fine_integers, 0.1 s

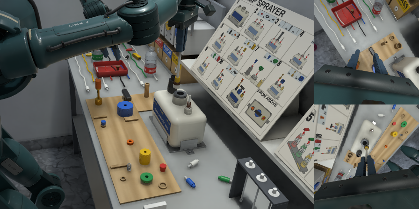R 562 -20 307, 0 0 -100, -74 -67 0, 6. L 410 233 188, 35 35 -87, 70 -71 0, 40. Base. Camera 119 -933 689, 33 80 -50, 94 -35 7
56152,-2039,30743,28694,-12761,64,648,41048,23319,18776,-26456,-10905,-6976,4046,0,0,0

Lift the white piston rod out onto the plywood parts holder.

51954,-742,29443,28677,-12767,33,0,41294,23044,18769,-29139,-4683,-7867,4046,2,-3,0
